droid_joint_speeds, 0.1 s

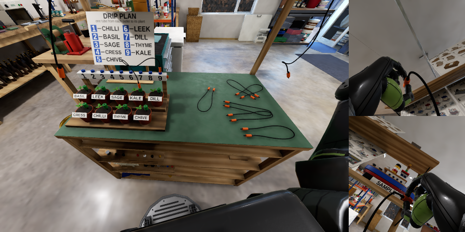R joints 105 56 -4 32 77 -57 -56, 538 -681 561, 95 -3 -31, 31 2 95, 1, tips 16 34 107, 20 55 108, 7 45 63, -10 43 56, -22 42 51. L joints 144 37 -95 77 26 -23 88, 536 132 775, 92 -38 0, 0 0 -100, 2, tips 19 -34 106, 19 -56 108, 6 -45 63, -11 -43 56, -22 -42 50. Torso joints 376. Base. Camera 99 -19 493, 65 -14 -74, -21 -98 0

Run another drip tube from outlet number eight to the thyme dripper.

[0.00, 0.00, 0.00, 0.00, 0.00, 0.00, 0.00, 1.00, 0.000, 0.000, 0.000, 0.000, 0.000, 0.000, 0.000, 0.000, 0.000, 0.000, 0.000, 0.000, 0.000, 0.000, 0.000, 0.00, 0.00, 0.00, 0.00, 0.00, 0.00, 0.00, 1.00, 0.000, 0.000, 0.000, 0.000, 0.000, 0.000, 0.000, 0.000, 0.000, 0.000, 0.000, 0.000, 0.000, 0.000, 0.000, 0.000, 0.000, 0.000, 0.00]
